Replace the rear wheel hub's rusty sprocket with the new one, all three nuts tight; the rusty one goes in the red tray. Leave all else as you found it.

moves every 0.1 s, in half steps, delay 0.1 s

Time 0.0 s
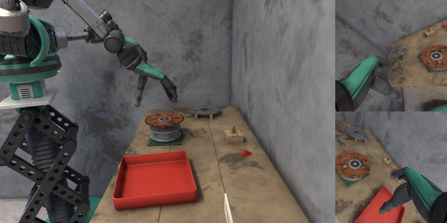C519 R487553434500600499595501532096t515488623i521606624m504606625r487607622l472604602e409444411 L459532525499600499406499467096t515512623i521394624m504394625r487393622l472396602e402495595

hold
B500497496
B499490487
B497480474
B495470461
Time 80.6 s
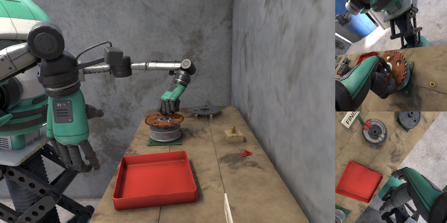C519 R460553365506567574494574433096t515488623i521606624m504606625r487607622l472604602e382534330 L498587490500600500581500559009t518470607i517435608m507457574r490460566l479461560e444534530

L500500500500480500500t500495500
L500500502500482500500i501505500
L500500500500488500500i501505500
L498500500500490500500t500503500i500505500
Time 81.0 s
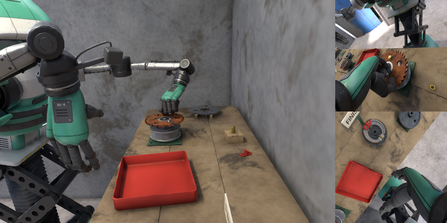C519 R460553365506567574494574433096t515488623i521606624m504606625r487607622l472604602e382534330 L498587490500600500573500568002t518466607i519441608m507457574r490460566l479461560e443535533

L498500500500484500500t500502499i500501499
L500500502500464500500t500498498i500502498m500500499r500500499l500500499
L500500502500440500500t501494497i501505496m500500497r500500497l500500497
L500500502498414500500t501493497i501507496e455496592
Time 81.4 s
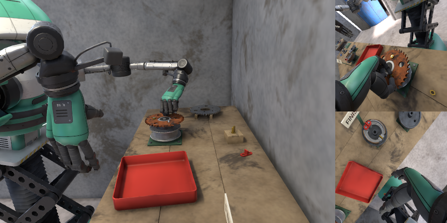C519 R460553365506567574494574433096t515488623i521606624m504606625r487607622l472604602e382534330 L498587489500600501555499584002t518466605i518442608m507457573r490460565l479461558e440535541

L500500502498396500500i502509496m500500497r500500497l501500497
L498500502498384500500t500494498m500500497r500500497l501499498
L499502504500384500500m500500497l501499498e433480585
L498502502498392498500m500500497r500500497l500500498
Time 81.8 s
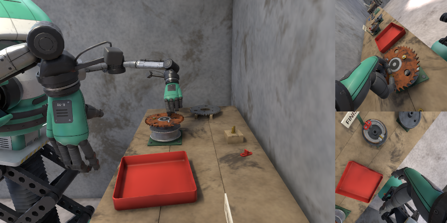C519 R460553365506567574494574433096t515488623i521606624m504606625r487607622l472604602e382534330 L498587490500600501482499598001t518466606i520442608m507457569r490460561l479460555e428533559

L498502502498400498500m500500497l500500498
L497504503498406500500m500500497r500500497l500500498
L497504503500410500500e482466512
L497504503500412500500m500499497r500499498l500499498
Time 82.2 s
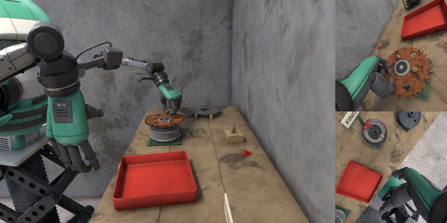C519 R460553365506567574494574433096t515488623i521606624m504606625r487607622l472604602e382534330 L498587490500600500431500572001t517466606i520442609m507457566r490460559l479460553e422529565

L497504503500408500500e507488492
L497504503500402500500
L497504503502396502500m500499499r499499499l500499499
L497504503502388502500e551484442
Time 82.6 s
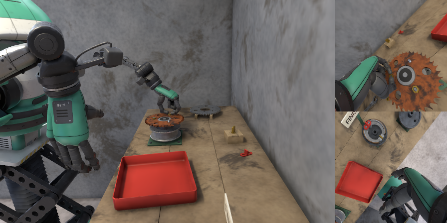C519 R460553365506567574494574433096t515488623i521606624m504606625r487607622l472604602e382534330 L498586490500600499400500506002t518465606i520442609m507456563r490459557l478459551e425525562

L496504501502384500500
L494502501502382500500r500498499
L496502501502382500500e557500407
L496502501502382502500
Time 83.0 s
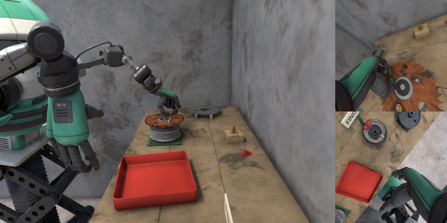C519 R460553365506567574494574433096t515488623i521606624m504606625r487607622l472604602e382534330 L498586490500600499427499432002t518466606i520442609m507455563r490457556l478458551e436524546

L496502499502382502500e542498403
L496502499500382502500e531476399
L496502499502392502500e520464403
L496502501502410500500e511470422
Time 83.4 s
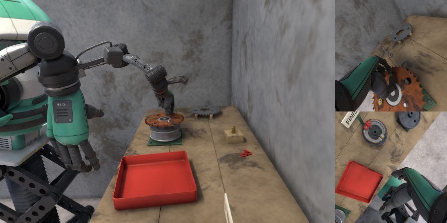C519 R460553365506567574494574433096t515488623i521606624m504606625r487607622l472604602e382534330 L497587490500600499498499400002t518466606i520442608m507455563r490457556l478458551e443520527

L498500500502438500500
L498500500500470500500
hold
hold
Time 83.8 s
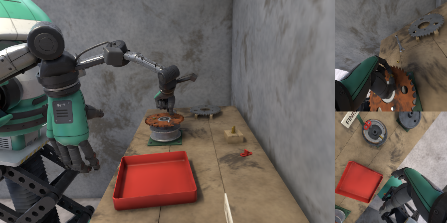C519 R460553365506567574494574433096t515488623i521606624m504606625r487607622l472604602e382534330 L497586490501600500525500403002t518466606i520443609m507455563r490457556l478458551e444519521

hold
L498502500500504502500t500496498i500507495
L498502500500508502500t500499500i500502499
L498502500500526500500t500501500i500499500e496488511
L498502500500548500500t500502500
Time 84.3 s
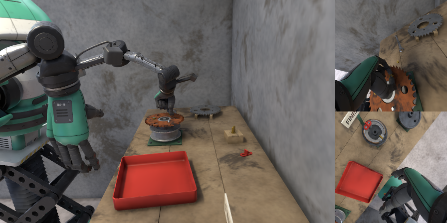C519 R460553365506567574494574433096t515488623i521606624m504606625r487607622l472604602e382534330 L497587490500600500522500402002t518466606i519442608m507455563r490457556l478458551e443518522

L498500502500582500500t500503500i501498500e482468549
L501500504502606500500t500503500i500497500
L500500502502620500500t500505501i500493500m500501502r500501501l500501501e463466584
L500500502500622500500t499502500i498495499m500501505r500500503
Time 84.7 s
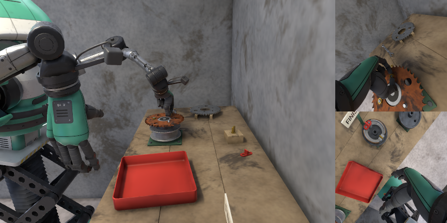C519 R460553365506567574494574433096t515488623i521606624m504606625r487607622l472604602e382535330 L497587490500600500463500407007t518469606i520439608m507455563r490457556l478458551e439512534

L500500502500622502500m500502507r500501505l500501504e451486595
L500498502500622500500m500501507r500503505l501503505
L500498500500622500500t500499500m500500506r500502506l501501506
L502500500498620500500r500500503e446522581
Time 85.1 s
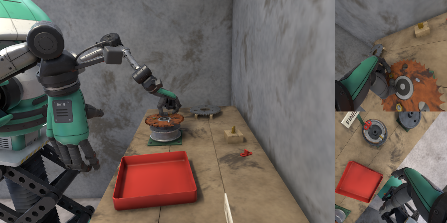C519 R460553365506567574494574433096t515488623i521606624m504606625r487607622l472604602e382535330 L497587490500600500405500468010t517471606i518435608m507457571r490459561l478461555e429512553

L504498501498608500500m499500503r500500502l500499503
L504498501498594498500r500500502l500500502
L502498500498586498500m500500501
L502498500498584498500
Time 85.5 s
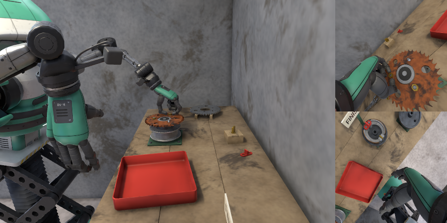C519 R460553365506567574494574433096t515488623i521606624m504606625r487607622l472604602e382535330 L498587490500600501408500540009t517470606i518435608m506457574r490459565l478461559e422517563

L504498499498582500500e503554512
L504500499500584500500e515574503
L502502502500592500500
L500500500500600500500
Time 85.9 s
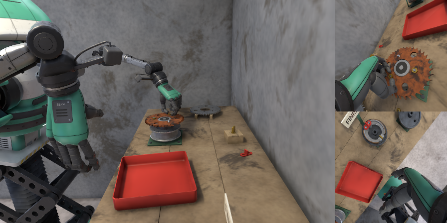C519 R460553365506567574494574433096t515488623i521606624m504606625r487607622l472604602e382534330 L498587490500600501445499584009t517470606i518435608m506457574r490459566l478461560e424528563

L500498498500608500500
L499498496500618500500
L500498498500622500500
L500500498500622500500e567508385
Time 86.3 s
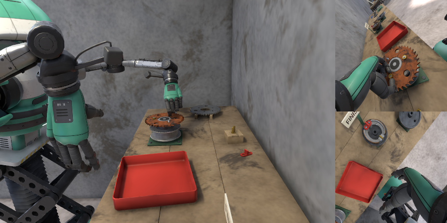C519 R460553365506567574494574433096t515488623i521606624m504606625r487607622l472604602e382534330 L498587490500600500519500598009t517470606i518435608m506457574r490459566l478461560e435535550

L500500498502608500500
L500498498502588500500
L498498500502554500500
L498498502504524499500
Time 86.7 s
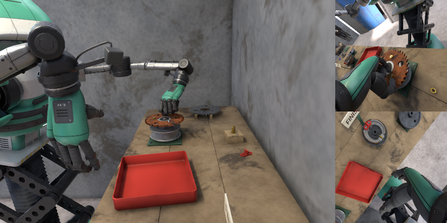C519 R460553365506567574494574433096t515488623i521606624m504606625r487607622l472604602e382535330 L498587489500600499577501564009t517470606i518435608m506457574r490459566l478461560e443535531

hold
hold
hold
L500500500500492500500t500496500i500504500
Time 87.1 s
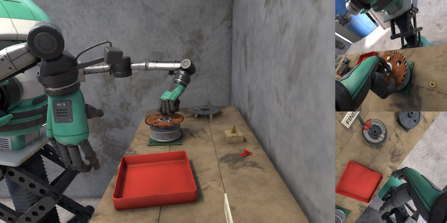C519 R460553365506567574494574433096t515488623i521606624m504606625r487607622l472604602e382535330 L497587490500600500580500560009t517470606i518435608m506457574r490459566l478461560e444535530

L500500500500484500500t500495500i500505500
L500500502500484500500
L500498502500490500500t500499500i501505500
L500500500500490500500t500503500i500505500
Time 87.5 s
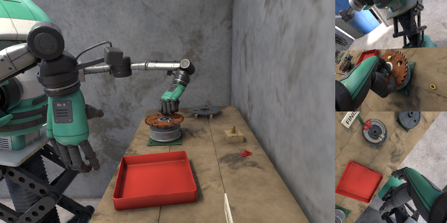C519 R460553365506567574494574433096t515488623i521606624m504606625r487607622l472604602e382535330 L498587490500600500575500566004t517467606i518439608m507457574r490459566l478461560e443535532

L500500498500484500500t500504500i500505500
L500500500500464500500t500500499i500501499e484494540
L500500502500440500500t501495498i501503497m500500497r500500498l501500498
L501500504498414500500t501492497i501505496r500500497l501500497
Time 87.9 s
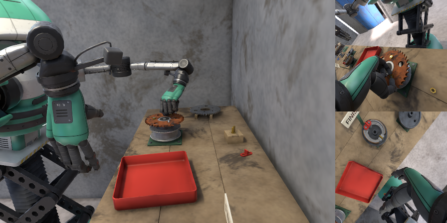C519 R460553365506567574494574433096t515488623i521606624m504606625r487607622l472604602e382534330 L498587489500600501562500579004t517468606i518442608m507457574r490459566l478461560e440534540

L501500504498394498500m500500497e441494605
L499500504498384500500t500493498i501508496m500500497r500500497l501500497
L497500503498382500500m500500497r500500497
L497500503498392500500m500500497l500500498e442474564
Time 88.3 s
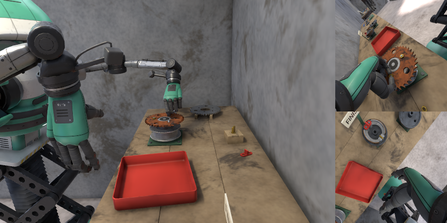C519 R460553365506567574494574433096t515488623i521606624m504606625r487607622l472604602e382535330 L498587490500600501504499600002t518466605i518441608m507457571r490459562l479461556e432533555

L498502502498402498500m500500497r500500497l500500498
L498502502500408498500
L497502503500410500500i502509495m500500497r500499497l500499498
L497504503500412500500
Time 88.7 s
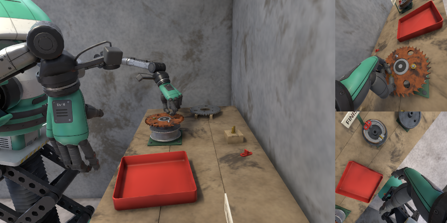C519 R460553365506567574494574433096t515488623i521606624m504606625r487607622l472604602e382534330 L498587490500600501438500579001t517465606i518441608m507457567r490460559l479461554e422528565

L497504503500410500500m500500497l500499498
L497504503500404500500m500499498r499499499
L497504503500396500500
L496502501500388500500
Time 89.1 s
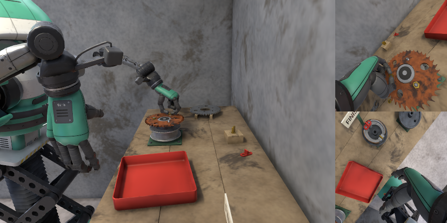C519 R460553365506567574494574433096t515488623i521606624m504606625r487607622l472604602e382534330 L498586490500600500402500518001t518465605i519441608m507456563r490458557l478459551e425524562

L496502501502384500500m500499499r500499499l500499499e558486428
L496502501502382500500
L496502501502382502500e559496405
L496502501500380502500
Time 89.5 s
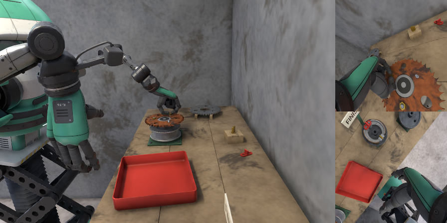C519 R460553365506567574494574433096t515488623i521606624m504606625r487607622l472604602e382535330 L498586490501600499418500442002t518465605i519441608m507455562r490457556l478458551e436523546

L496502501500382502500e544502402
L496502501502382502500e533486400
L496502501502390502500e522472405
L496500501502408500500e512468417
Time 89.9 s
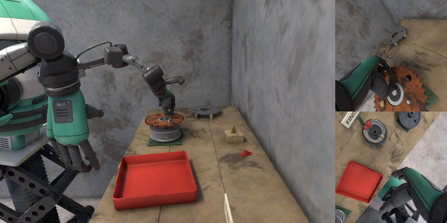C519 R460553365506567574494574433096t515488623i521606624m504606625r487607622l472604602e382534330 L497586490500600499477499403002t518466605i519442608m507455562r490457556l478458551e442522532

L496500501500436500500e506478443
L498500500500466500500
hold
hold
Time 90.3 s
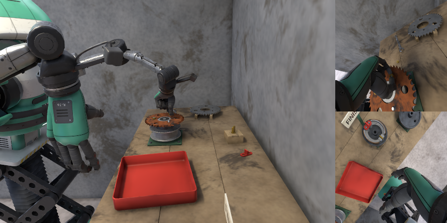C519 R460553365506567574494574433096t515488623i521606624m504606625r487607622l472604602e382534330 L497586490500600500526500403002t518466606i519442608m507455562r490457556l478458551e443518520

L498500500500504500500t500495498i501507496
L498500500500510500500t500498499i500503498
L498500502500528500500t500501500i500499500
L498502502500550500500
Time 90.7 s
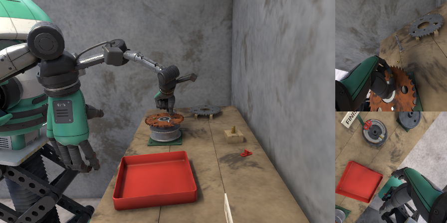C519 R460553365506567574494574433096t515488623i521606624m504606625r487607622l472604602e381534330 L497586490500600500522500402003t518466606i518442608m507455562r490457556l478458551e443517521

L498502502500580502500t500503501i500498500e482470549
L499500504500606502500t500503501i500497500
L501500504500620500500t500505500i500496500e465466582
L500498502500622500500
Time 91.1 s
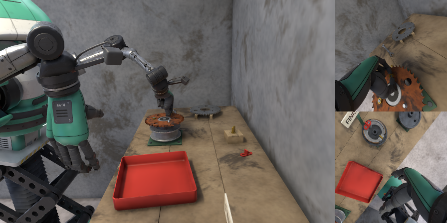C519 R460553365505567574494574433096t515488623i521606624m504606625r487607622l472604602e382535330 L497587490500600500463500407007t518469606i519439608m507455562r490457556l478458551e438511534

L500500500500622500500t499502500i499497500m500501502r500501502l500501501e453490594
L500500500500622500500t499499500m500501507r500501504l500501503
L502498500500622500500m500501508l501502506
L500500500500620500500m500501507r500501506l500500504
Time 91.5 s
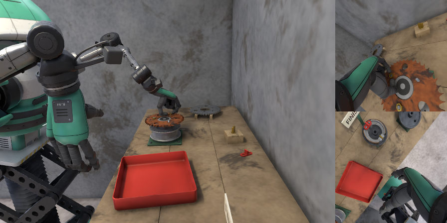C519 R460553365506567574494574433096t515488623i521606624m504606625r487607622l472604602e382534330 L497587490499600500409500458011t518472606i518436608m507456565r490458558l478459552e431510548

L502500502498608498500m500500505l500500502
L502500502498596498500r500500503l500500502
L504498501498588500500m500500502r500500502
L504498499498584500500r500500502
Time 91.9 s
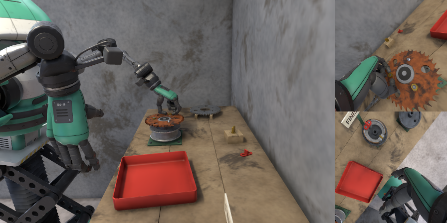C519 R460553365506567574494574433096t515488623i521606624m504606625r487607622l472604602e382534330 L497587490500600501405500533010t518471606i518436608m507456573r490459563l478460556e422516562

L504498499498582500500l500500502
L503498497498584500500r500500501e511564504
L502498500498590500500r500501501l501500501e525584490
L500502502500598500500e533578474
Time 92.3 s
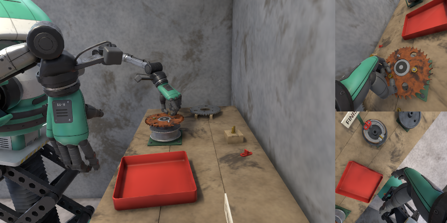C519 R460553365506567574494574433096t515488623i521606624m504606625r487607622l472604602e382534330 L498587490500600501446499584010t518471606i518435608m507457574r490459565l478460559e424529563

L500500500500610500500l501501501
L499500496500618500500
L501498496500622498500e567510403
L500500498500622498500
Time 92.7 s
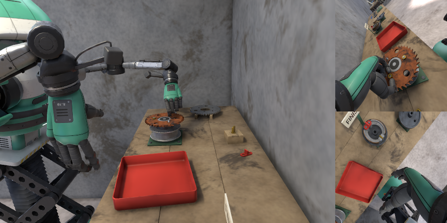C519 R460553365506567574494574433096t515488623i521606624m504606625r487607622l472604602e382534330 L498587490500600500508500600010t518471606i518435608m507457574r490460566l479461560e432536555

L500498498502608500500e555488386
L500496498504588499500
L500494500504554499500
L500498502504524499500
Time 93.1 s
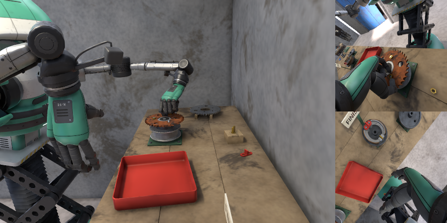C519 R460553365506567574494574433096t515488623i521606624m504606625r487607622l472604602e382534330 L497587489500600499577501563010t518471606i518435608m507457574r490460566l479461560e443535531

hold
hold
hold
L500498500500492500500t500496501i500505500
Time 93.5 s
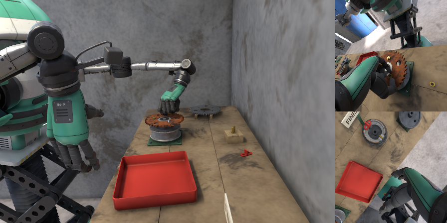C519 R460553365506567574494574433096t515488623i521606624m504606625r487607622l472604602e382534330 L498587490500600500580500559010t518471606i518435608m507457574r490460566l479461560e444535530

L500500500500484500500
L500500502500484500500t500496500i501505500
L498500500500490500500t500497500i501505500
L500498500500490500500i501505500
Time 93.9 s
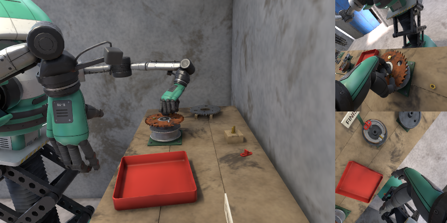C519 R460553365506567574494574433096t515488623i521606624m504606625r487607622l472604602e382534330 L498587490500600500576500565004t518467607i518440608m507457574r490460566l479461560e443535532

L500500500500484500500t500502499i500501499
L500500500500464500500t500499498i500503498r500499499l500500499
L500502502500440500500t501496497i501505496m500500497r500500497l500500497e475498565
L500500502498414500500t501493497i501507496l501500497
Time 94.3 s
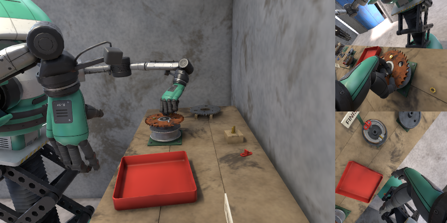C519 R460553365506567574494574433096t515488623i521606624m504606625r487607622l472604602e382534330 L498587489500600501562500579003t517467606i518442608m507457574r490460566l479461559e440535540

L501500504498394500500m500500497r500500497e443492603
L499500504498384500500t500493497i501509496m500500497r500500497l501499497
L499500504498384500500m500500497r500500497
L498502502498392498500m500500497r500500497l500500498e441476566
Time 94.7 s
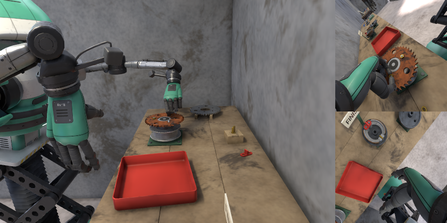C519 R460553365506567574494574433096t515488623i521606624m504606625r487607622l472604602e382534330 L498587490500600501494499600002t518466606i518442608m507457569r490460562l479460555e428533559

L497502503500400498500i502509495m500500497r500500497l500500498
L497502503500406500500
L497502503498410500500m500500497r500499498l500499498
L497504503500412500500
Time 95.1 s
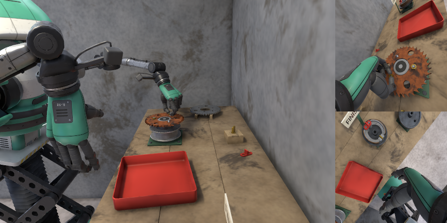C519 R460553365506567574494574433096t515488623i521606624m504606625r487607622l472604602e382534330 L498586490500600500432500573001t517466606i519442609m507456566r491460559l479460553e422528566

L497504503500408500500
L497504503502402500500t501494498m500499498r499499499l500499499
L497504503502394500500
L496502501502388500500
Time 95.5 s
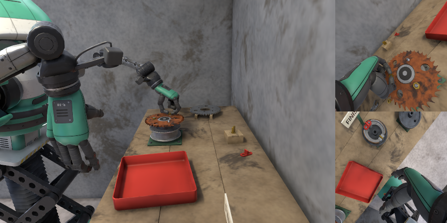C519 R460553365506567574494574433096t515488623i521606624m504606625r487607622l472604602e382534330 L498586490500600499401500517002t518465605i519441609m507456563r490459557l478459552e425525562

L496502501502384500500m500499500r500499499e559486425
L496502501502382500500
L496502501502380502500e557496407
L496502501500380502500
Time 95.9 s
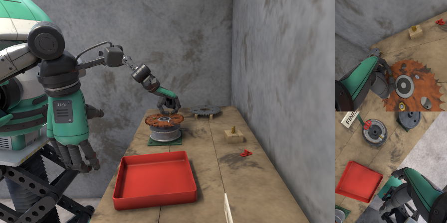C519 R460553365506567574494574433096t515488623i521606624m504606625r487607622l472604602e382535330 L498586490501600499420500441002t518465606i519442609m507455563r490458556l478459551e436524546

L496502501502382502500e542496403
L496502501502382502500e532474397
L496502499502392502500e520460403
L498500498502410500500e511468420
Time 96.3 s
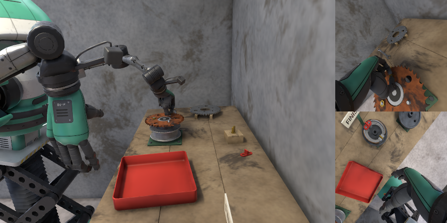C519 R460553365506567574494574433096t515488623i521606624m504606625r487607622l472604602e382534330 L497586490500600499479499402002t518466606i519442608m507455563r490458556l478459551e442522532

L498500500500438500500e507484447
L498500500500470500500
hold
hold
